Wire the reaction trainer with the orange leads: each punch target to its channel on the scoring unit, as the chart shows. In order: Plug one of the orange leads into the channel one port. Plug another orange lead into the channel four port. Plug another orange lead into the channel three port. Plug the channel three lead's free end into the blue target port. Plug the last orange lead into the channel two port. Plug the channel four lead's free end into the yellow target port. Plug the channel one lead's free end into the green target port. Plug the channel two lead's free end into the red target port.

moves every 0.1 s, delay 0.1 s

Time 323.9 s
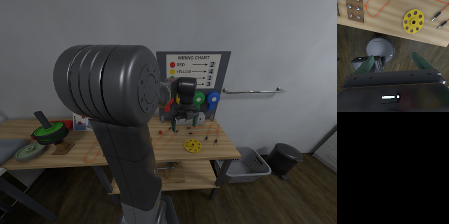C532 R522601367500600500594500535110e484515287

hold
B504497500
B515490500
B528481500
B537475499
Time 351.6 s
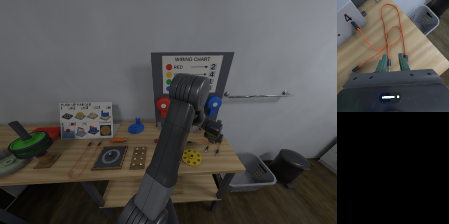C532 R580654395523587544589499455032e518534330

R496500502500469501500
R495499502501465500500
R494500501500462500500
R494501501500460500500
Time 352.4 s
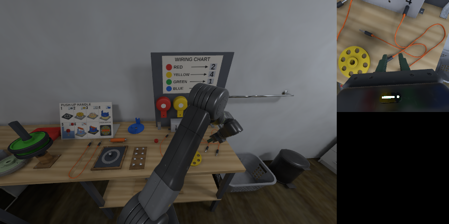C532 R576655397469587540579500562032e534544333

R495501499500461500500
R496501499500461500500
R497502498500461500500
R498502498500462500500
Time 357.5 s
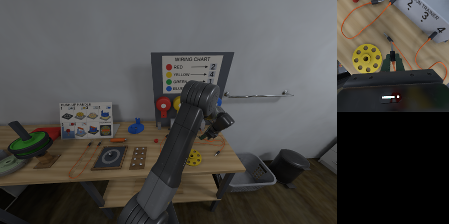C532 R559650402465587536572500569013e524539334

R489504526500539499500
R489506527501538500500
R491512531501533500500
R493518535500525499500
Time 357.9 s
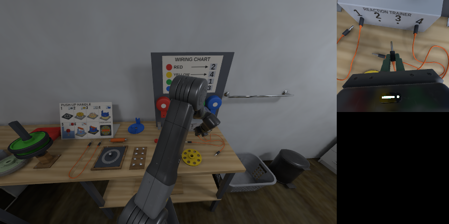C532 R554654414490587549598500520014e515537337

R495520532500514499500
R497518525500505500500
R499513515
R499507508
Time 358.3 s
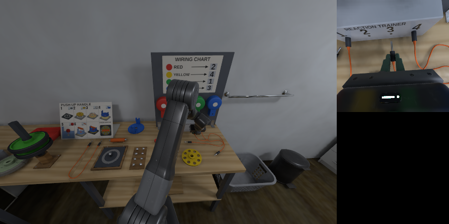C532 R553662425497587549600500507013e514543346

R499502503
hold
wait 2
R499499502
R499499506
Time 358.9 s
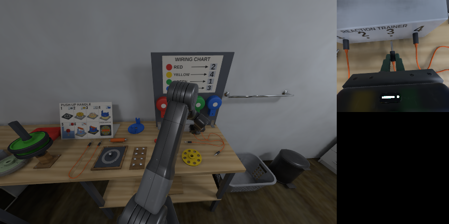C532 R553663427497587550600500507013e514545347

R499499508
R499498509
R499498510
R499499509
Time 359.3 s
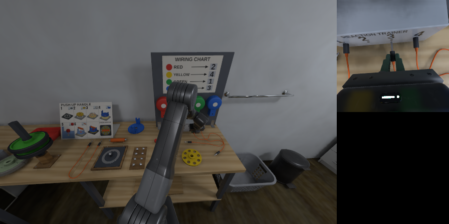C532 R553663431497587549600500507013e514546349

hold
R499499501
hold
hold
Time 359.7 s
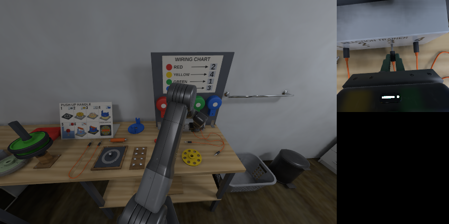C532 R553663433497587549600500507013e514547350

R499499504
R499499510
R499499514
R499499514
R499499515502501499500
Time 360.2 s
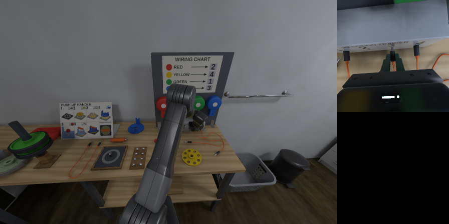C532 R552663436496588548600501507013e514549353

R499499514
hold
hold
R500499502
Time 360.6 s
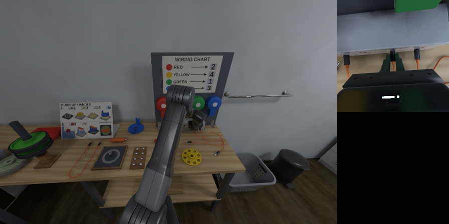C532 R552663439497588548600500506013e513550354

R500499497
R500499496
hold
hold
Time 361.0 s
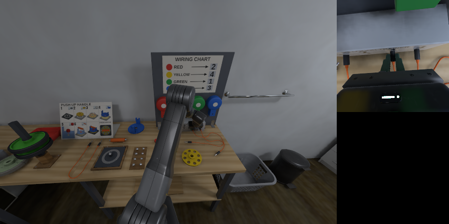C532 R552663438497587550600499506013e513549352

R499499497500500500518
R500498498
R500498499
hold
hold
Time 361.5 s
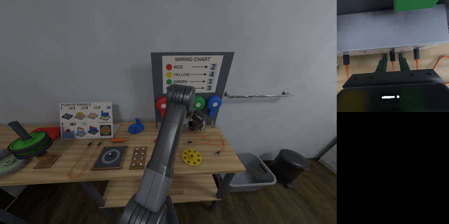C532 R552663438497587550600499506031e513549353

hold
hold
R499499499
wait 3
R500489493
R501477485500498500500
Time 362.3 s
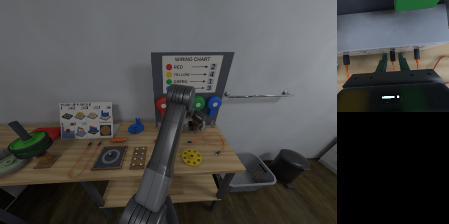C532 R552661437497587550600499506031e513548351

R507469473500491500500
R513468463500482500500
R520472455500472500500
R524479450500464500500
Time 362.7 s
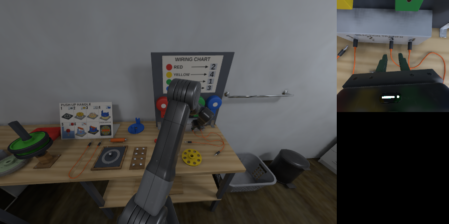C532 R558649422485587547595499532031e518540339

R527484450500460501500
R527487452500459501500
R527490457500459500500
R527495463499460500500
